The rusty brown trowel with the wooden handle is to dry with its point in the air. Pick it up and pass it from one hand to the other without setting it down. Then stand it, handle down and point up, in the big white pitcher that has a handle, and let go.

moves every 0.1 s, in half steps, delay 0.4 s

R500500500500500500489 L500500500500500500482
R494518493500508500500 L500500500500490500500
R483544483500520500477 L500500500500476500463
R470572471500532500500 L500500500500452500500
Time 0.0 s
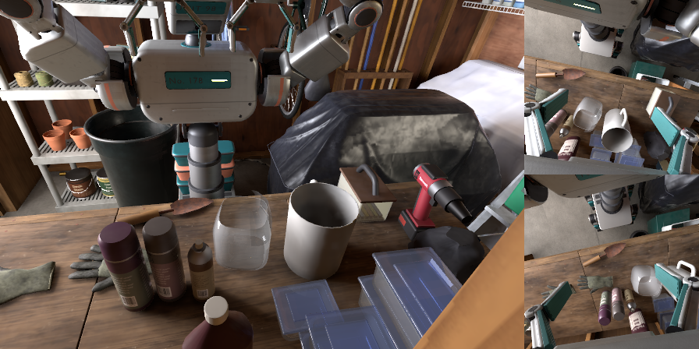C536 R445545433500600500598500520144e369515430 L501544454500600500598500520144e571516484

R461592463500540500485 L499500497500430500469
R458602460500546500500 L498500499500406500500
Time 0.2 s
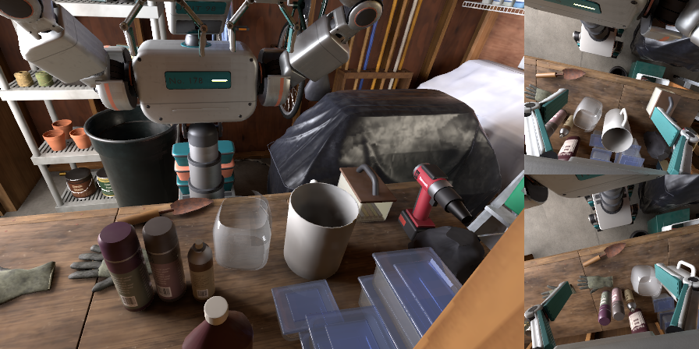C536 R445545433500600500598500519144e369515430 L501544454500600500598500520144e571516484

R457606462500546500488 L500500500500388500476
R459606463500548500500e451584455 L500500500500376500500
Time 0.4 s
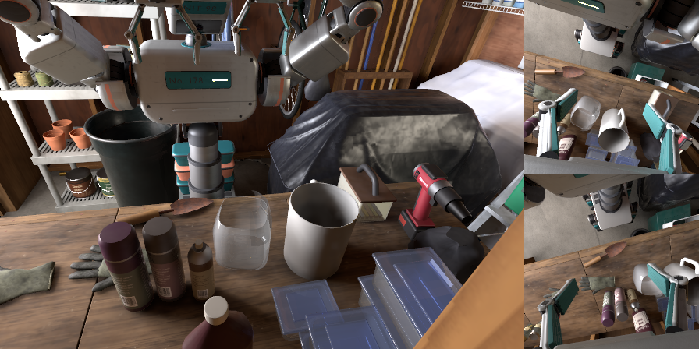C536 R444549432500600500599500513121e367516428 L502544454500600500596500527108e571516484

R461608463500548500488 L500500500500370500500
R463612464500548500500 L500500500502368501500
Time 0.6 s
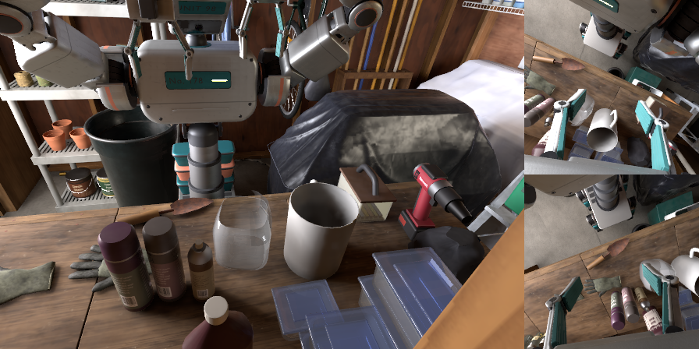C536 R439559427500600500600500498110e361525422 L501544454500600500584500554088e571516483

R464616467500546500488 L500500500502368501500e499498502
R465618469500546500500 L500500500502368501500
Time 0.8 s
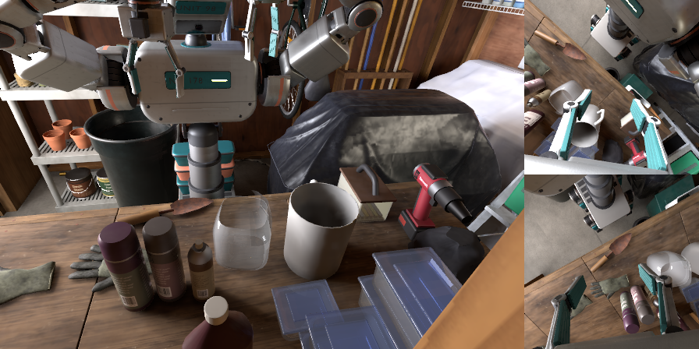C536 R436568424500600499599500484098e357531418 L501544454500600500561500579070e571516483

R468622472502548501500 L500500500500368500500
R470624473500548500500 L499500502500368500500
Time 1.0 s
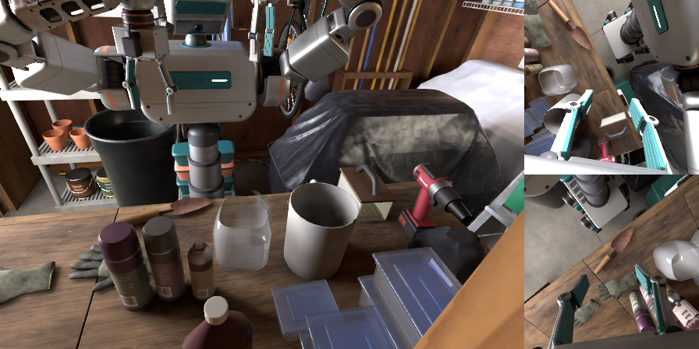C536 R433577421500600500595500470087e353539415 L501544454500600500527500596070e571517482

R473628475500548500500 L500500500500368500500
R475630477500546500500e466596489 L500500500500366500500
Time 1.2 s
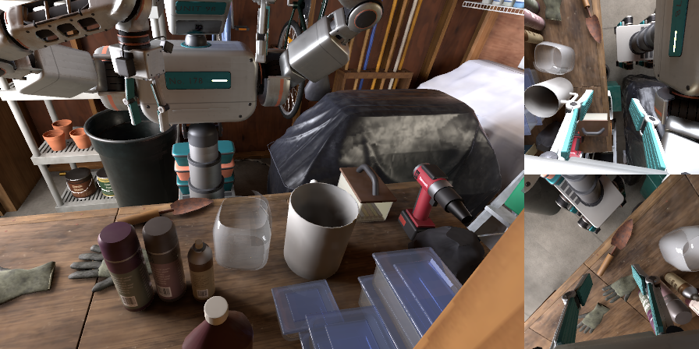C536 R430587418500600500591500458075e349546412 L501544454499600500489500599070e571517483

R478632481500546500500 L500500500500366500500e499500497
R479634481500546500500 L500502500501374498500
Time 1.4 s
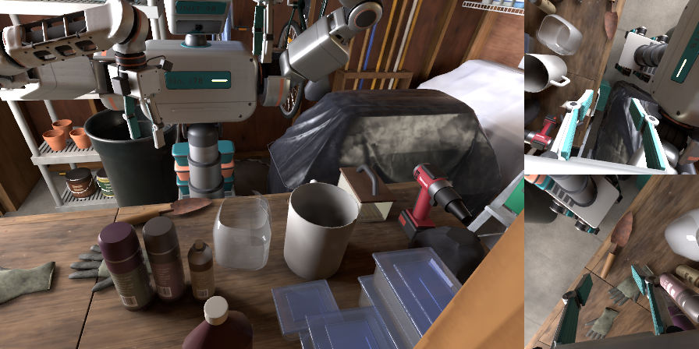C536 R427597416500600500584500445075e346553411 L501544454499600500453500588070e571517483

R483634483500546500500 L500500500500384500500e499494508
R485626488500542500500 L500500500500404500500e499490514
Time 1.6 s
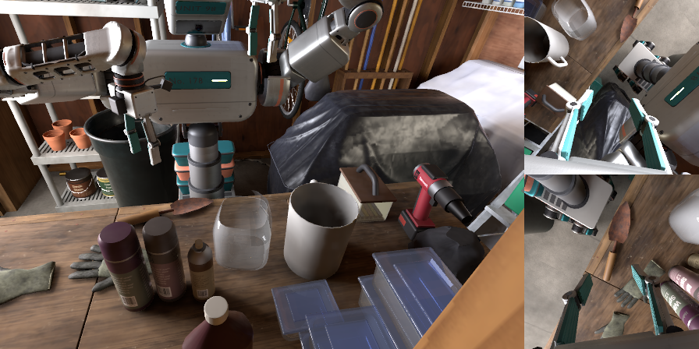C536 R425608414500600500575500434075e343561410 L501544454499600500423500564070e572517482

R488614491500536500500 L500500500500426500500
R492584493498526499500 L500500500502452501500
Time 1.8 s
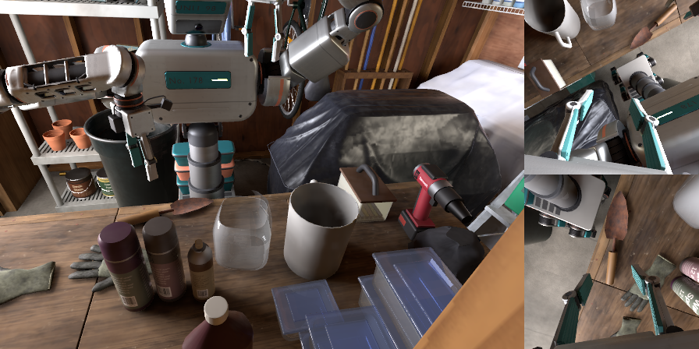C536 R423619412500600500566500425075e340569409 L501544454500600500405500531070e571517482

R495548496498516499500 L500500500
L500500500500490500500
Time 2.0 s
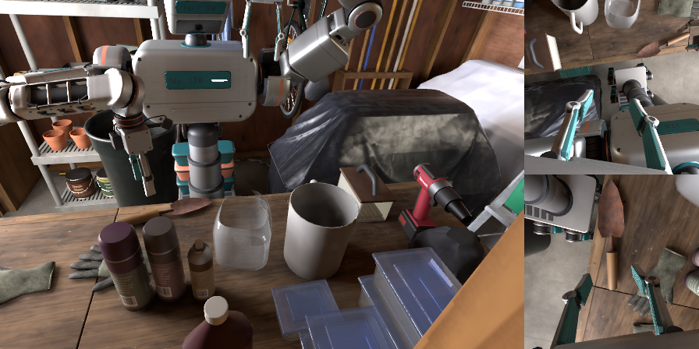C536 R422631411500600501556501417075e339577409 L501544454500600500400500501070e571517483

hold
hold
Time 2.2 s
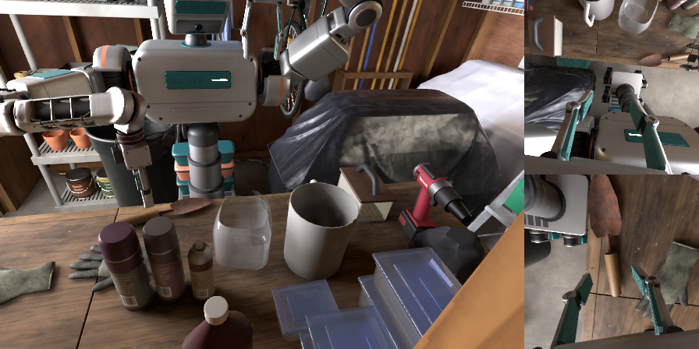C536 R421639410500600501548501412075e337582410 L501544454500600500401500484070e571516483

hold
R500536500500498500497
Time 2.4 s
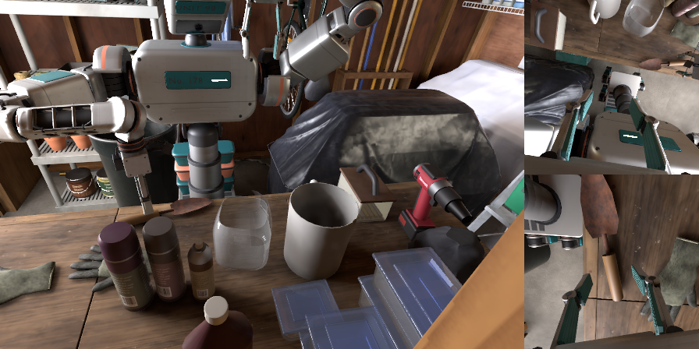C536 R421641410500600500545500411075e337583410 L501544454500600500402500480070e571516483

R500568500
R499580502
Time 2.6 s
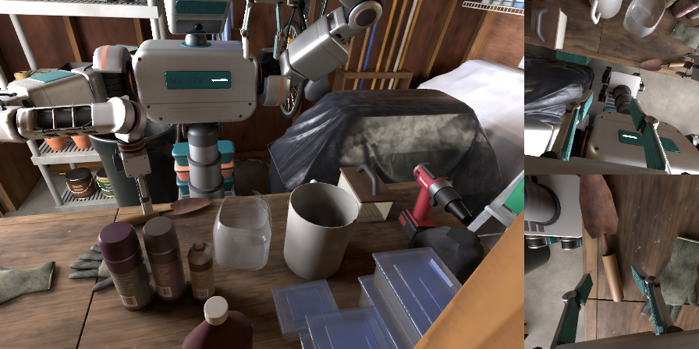C536 R421641410500600500545500411075e337584410 L501544454500600500402500480070e571516483

R500566500
R500542500
